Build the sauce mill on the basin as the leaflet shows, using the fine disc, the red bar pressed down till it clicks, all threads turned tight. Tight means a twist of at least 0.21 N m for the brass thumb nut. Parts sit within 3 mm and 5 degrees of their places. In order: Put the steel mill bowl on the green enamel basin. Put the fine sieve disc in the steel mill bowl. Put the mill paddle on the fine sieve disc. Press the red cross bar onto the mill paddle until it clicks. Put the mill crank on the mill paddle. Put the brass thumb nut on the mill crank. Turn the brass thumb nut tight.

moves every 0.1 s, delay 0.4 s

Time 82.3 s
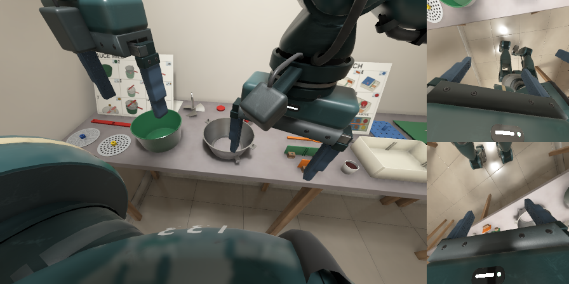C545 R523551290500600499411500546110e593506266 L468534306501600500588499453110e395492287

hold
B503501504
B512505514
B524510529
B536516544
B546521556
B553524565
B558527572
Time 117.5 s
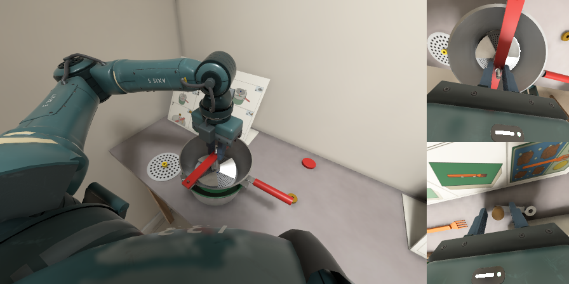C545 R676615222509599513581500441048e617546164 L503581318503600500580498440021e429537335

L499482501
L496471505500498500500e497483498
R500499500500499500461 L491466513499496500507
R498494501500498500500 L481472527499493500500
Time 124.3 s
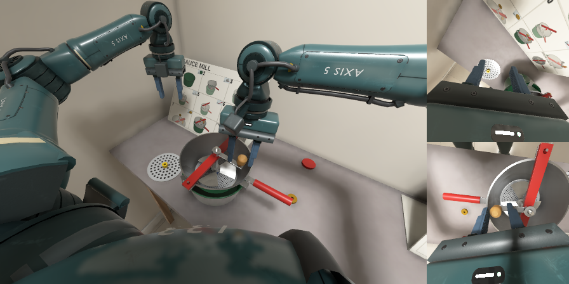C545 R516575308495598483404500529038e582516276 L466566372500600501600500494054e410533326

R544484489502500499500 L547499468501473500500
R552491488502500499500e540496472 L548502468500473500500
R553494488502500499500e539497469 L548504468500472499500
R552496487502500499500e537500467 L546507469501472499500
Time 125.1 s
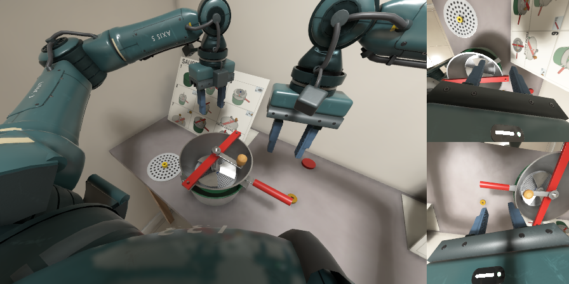C545 R539561303496599488404499529044e600509262 L502564347500600500579500562054e430528335

R552502487502500498500 L544518471501472500500
R552503487502500499500e521509462 L543521471501472500500
R552505487502500499500e518509462 L543524472500473499500
R552506488503500499500e516511462 L541527473501473499500
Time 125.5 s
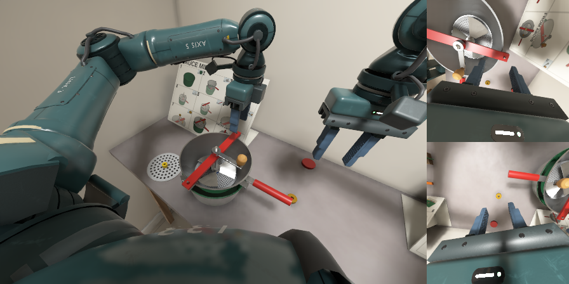C545 R561560298497600491404499528044e614512248 L521568334500600500550500587054e447527338

R551508488502500498500 L540529474501473499500
R550510488502501498500 L538533475501473499500
R546511489502501499500 L535537477501473499500
R535510491502500499500 L530540480501474499500
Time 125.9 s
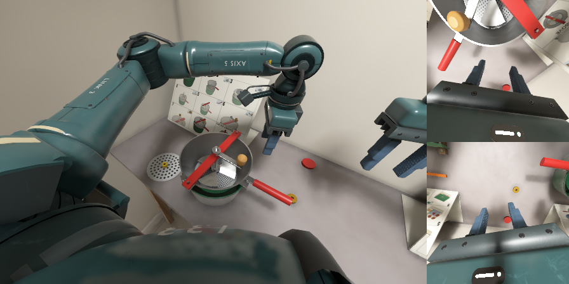C545 R583561292498600495404499528044e624516232 L540577322499600500513500599054e466528337

R522507494 L526540483501476499500
R509503498 L518533488500481499500
R503501500 L511522493500487499500
L505511498
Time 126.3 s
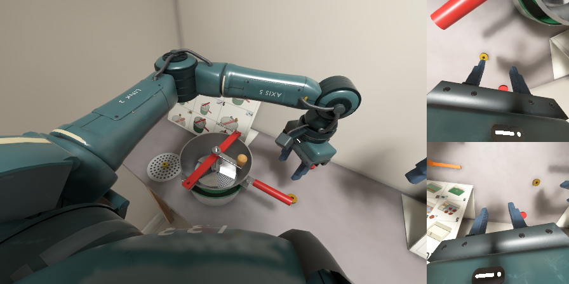C545 R603565288499600498404499529044e629522218 L556591311499600500474500597054e483534332

L502503499500498500500
hold
hold
hold
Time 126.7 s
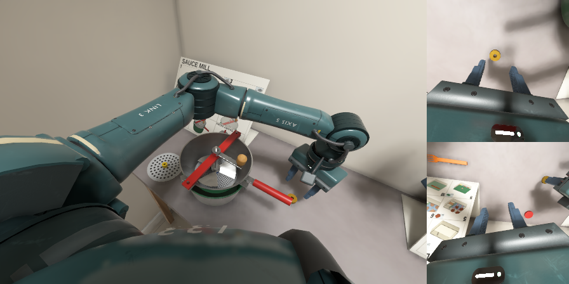C545 R609567286500600500404500529044e629524215 L564604305500600499448500585054e492541327

L498508498
L497516495501501499500
L497524494
L498526495
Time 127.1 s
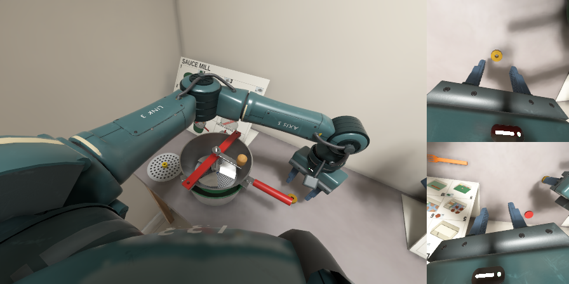C545 R609567286500600499404500529044e629524215 L564605305500600499446500584054e493542327

L499523497
L500516499
L500508500
hold
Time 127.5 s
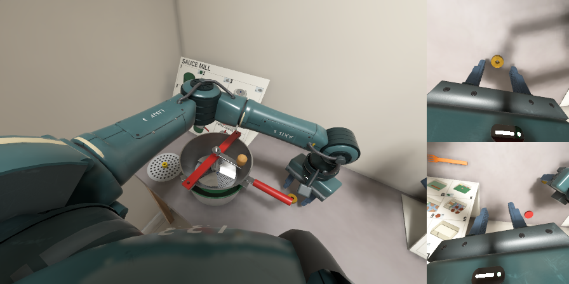C545 R609567286500600500404500529044e629524215 L563612303500600500447500585054e492545327

hold
hold
L500500500500500500460
L500500500500500500460
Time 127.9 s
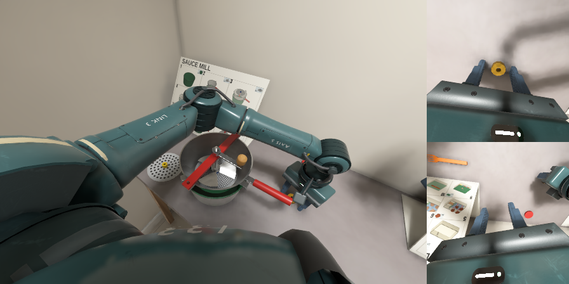C545 R609567286500600500404500529044e629524215 L563618302500600500447500585054e493548326

L500500500500500500460
L500500500500500500460
L500500500500500500464
hold
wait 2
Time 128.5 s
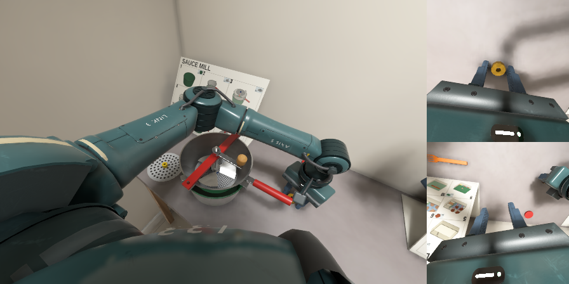C545 R609567286500600500404500529044e629524215 L563618303501600500447500585036e493549326

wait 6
R496500500501502501504 L500496500500499500500
R490500502502506503500 L499489500500498500500
R479500505503512507500 L497478501500493500500
R467500508505519511500e500499500 L494465502501484500500e494478507
R458499509505525514500e500499500 L490456502501477500500e490473509
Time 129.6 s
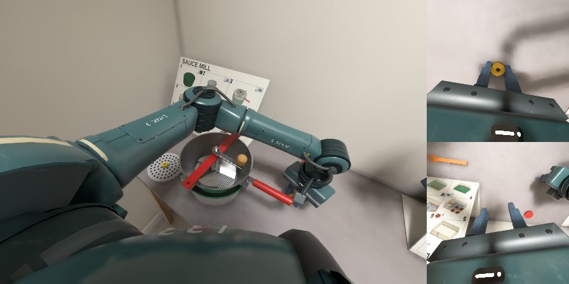C545 R609567286500600500404500529044e629524215 L563618302500600500447500585029e493548326

R454499509505527516500 L485451503500472500500e485472509
R453500510503527517500 L480451504500470500500
R453499510502527518500 L477453506500470500500
R453499510501526519500 L475455506500470500500
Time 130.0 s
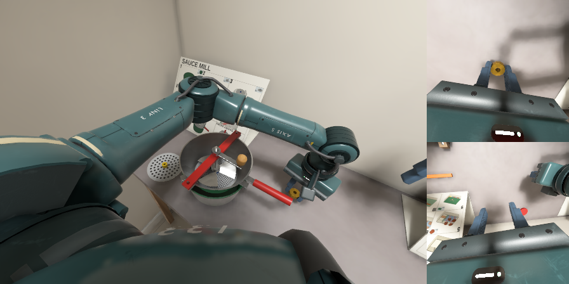C545 R599567289489599506413487548048e629524215 L561607303501600501434500575029e491544328

R454499509500525520500 L472456507500469500500
R454499509499525521500 L469457507500469500500
R454499510497525522500e499502506 L466460508500470500500
R454499510496523522500e498500509 L464462508500470500500
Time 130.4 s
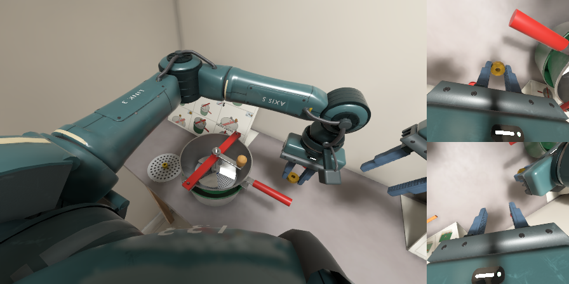C545 R579568292470594518443468576048e629525216 L553588305500600501409500542029e484533332

R454499510495522523500e499502510 L462464509500469500500
R454499510494521524500e498503514 L460466510500469500500
R455500510492520524500 L458470510500470501500
R455500510491519525500 L455476511500470501500
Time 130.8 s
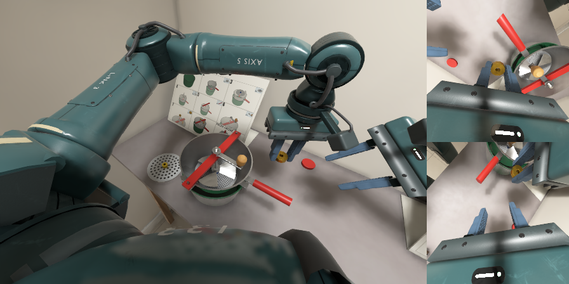C545 R562567296454584528479459589048e629527218 L541572308500600501400500504029e471523335

R455500511491518525500 L453483512500470500500e448484492
R457502512491516524500 L454496511500470500500e447487489
R460504513491514522500 L458511509500471500500e453499490
R465508513493510517500 L469520507500476501500
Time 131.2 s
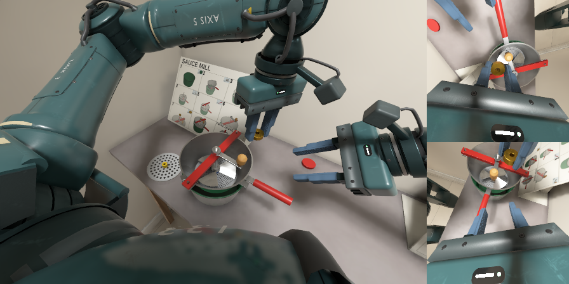C545 R541566300436567538524471593048e628527224 L522556312500600500410500457029e454516335

R470511514496505510500 L482520505500483501500
R476512513499501504483 L492514503500490501500
R484510511
R491506506 L500501500
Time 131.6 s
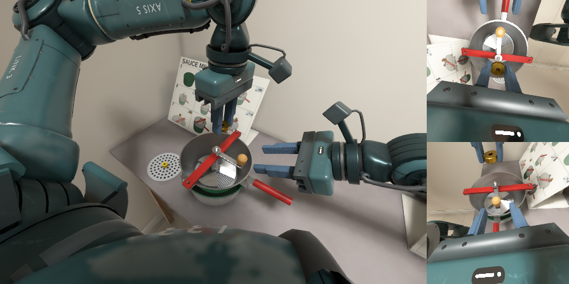C545 R523567305426550545550496587048e625527236 L504557317500600500436500423029e433512332

R496503503500501500500
hold
hold
hold
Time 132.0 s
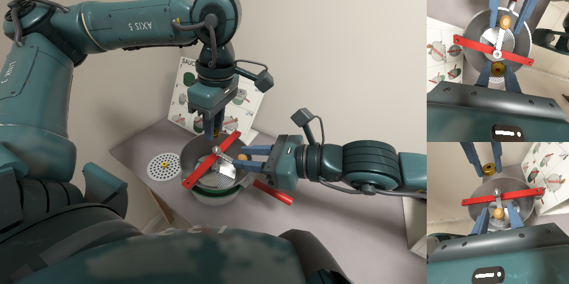C545 R514572310424547546552500586034e620531247 L501561318499600500446499416029e428515331

hold
L502506500500500499500
L504513500500500498500
L505519500500500498500
L504520500501500498500
L503518500
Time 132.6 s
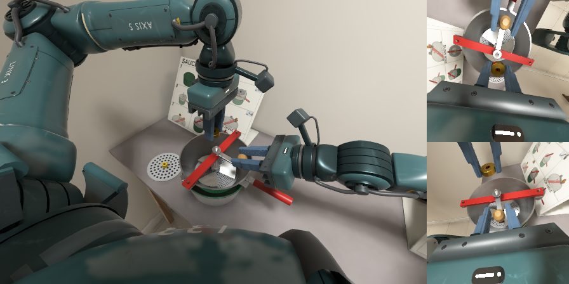C545 R513572310425547546552500585031e619533248 L501561318499600500446500416029e428515331

L501515500
L500512500
L500509500
L500505500
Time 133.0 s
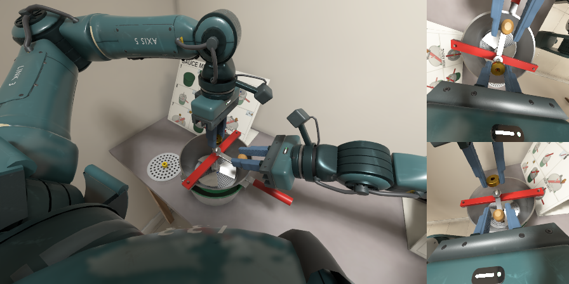C545 R513572310425547546552500585031e619533248 L503568318501600501446501416029e428518332

L500504500
hold
hold
hold
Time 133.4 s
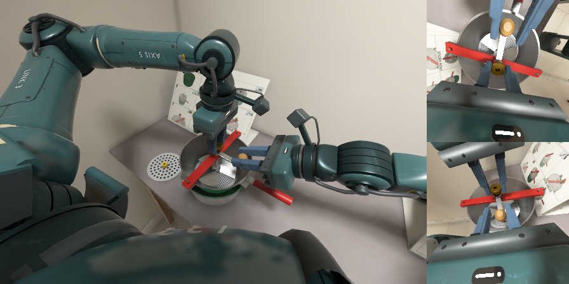C545 R513572310425547546552500585031e619533248 L503573318502600501446502416029e428520333

L500504500500525500500
L501504500500549501500e501505502
L501504500500560501500e501506502
L501505500500561501500e501506502
L501505500500562501500
L501505500500562501500
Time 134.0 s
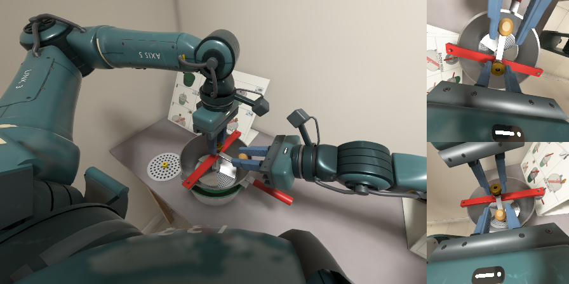C545 R513572310425547546552500585031e619533248 L503573318502600501436502423029e428521333

L501505499499562501500
L501505499499562501500
L501505499499563501500e500507502
L501505499500562500500e499506501
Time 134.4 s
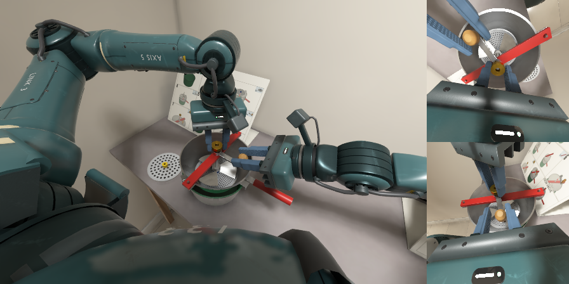C545 R514572310425547546552500585031e620533249 L503573318502600501400502498029e429523334

L501505499500562500500e499507501
L500505499499562501500e501507501
L500505499499562501500e501507501
L500505499500562501500e501507501
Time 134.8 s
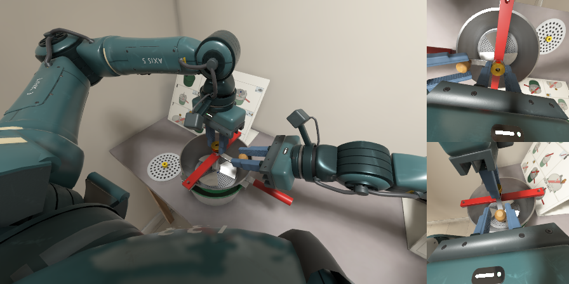C545 R514572310425547546552500585031e620533248 L503573318502600501427500568029e429526334

L500505499500563501500e502507501
L500505499500563501500
L500505499499562501500
L500505499499562501500
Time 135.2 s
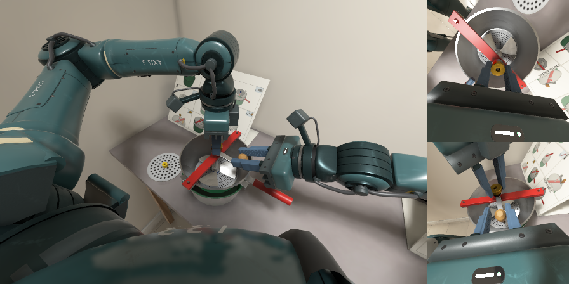C545 R513572310425547546552500585031e619533248 L503573318502600501516499599029e429528335

L500505500500562502500
L500505500500562501500e501506501
L500505500500562501500e501503500
Re500495500 L500505499500562501500
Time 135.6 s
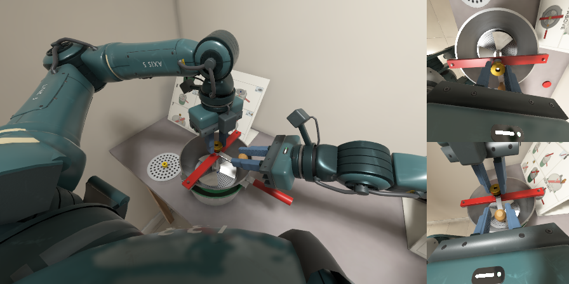C545 R513572310425547546552500585031e619533248 L503573318503600501586497551029e429530335

L500505499500562502500
L500505499500562502500
L500505500500562501500
L500505500499558501500
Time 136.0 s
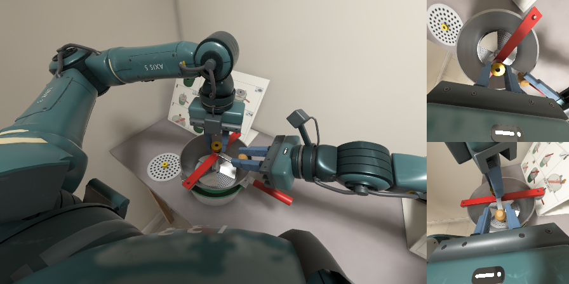C545 R513572310425547546552500585031e619533248 L503573318503600501594498466029e430532335

L500505500500538501500
L500505500500516501500
hold
hold
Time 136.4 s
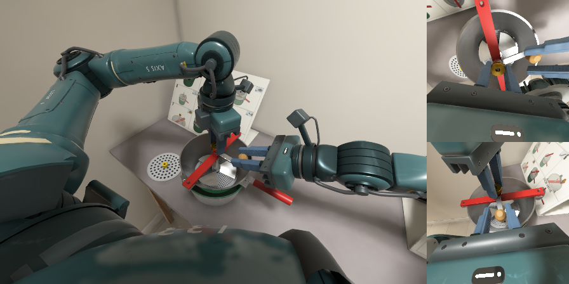C545 R513572310425547546552500585031e619532249 L503573318503600501534500406029e430534336

L500502500499500500510
L500500500499498500509
L500499500500489500500
L500498499501477500500
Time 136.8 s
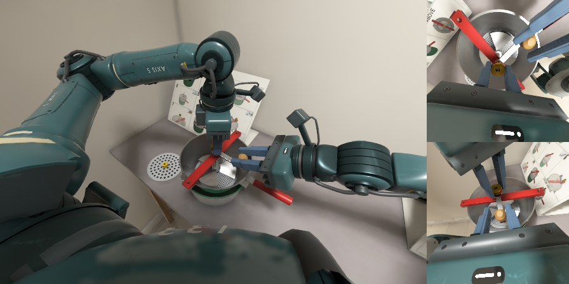C545 R513572310425547546552500585031e619532249 L503573318502600501501501400029e431535336

L500500499500461500500e500492499
L500500500500449500500
L500499500500443499500
L500500500500441499500
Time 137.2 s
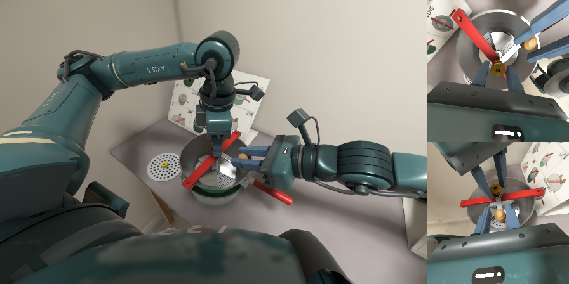C545 R513572310425547546552500585031e619531248 L503573318502600500508500400038e431535336

L500500500500441499500
L500500500500441499500e499494499
L500500500499441499500
L500500500499441499500
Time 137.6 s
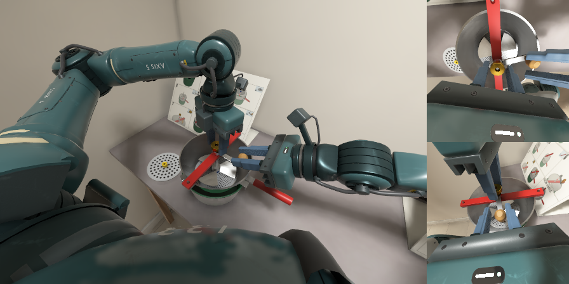C545 R513572310425547546552500585031e619531248 L503573318502600501567499426038e430532335

L500500500500441500500
L500500500500441500500e499492499
L500500500500441499500
L500500501500441499500
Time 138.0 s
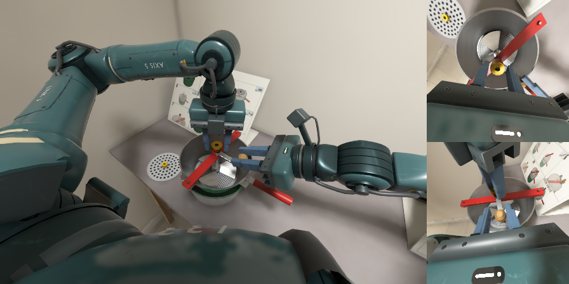C545 R513572310425547546552500585031e619531248 L503573318502600501600498501038e430531335

L500501500500441499500
L500500500500441500500e499493499
L500500500500441500500
L500500500500441499500
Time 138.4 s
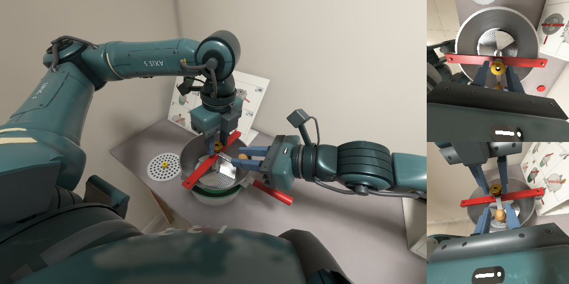C545 R513572310425547546552500585031e619532248 L503573318502600501565498576038e429529335

L500500500500441499500
L500500500500441499500e499492498
L500500500500441499500
L500500500500441500500
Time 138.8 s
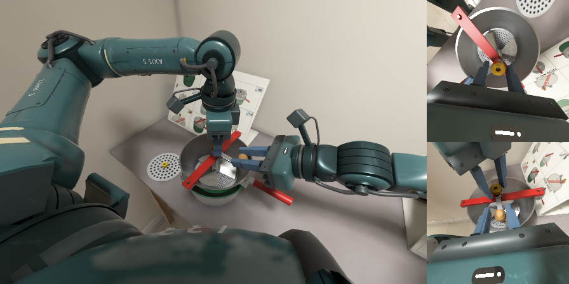C545 R513572310425547546552500585031e619532248 L503573318502600501487500599038e429526334

L500500500499441500500
L501500500500441499500
L500500500500441499500e499490497
L499500500500441499500
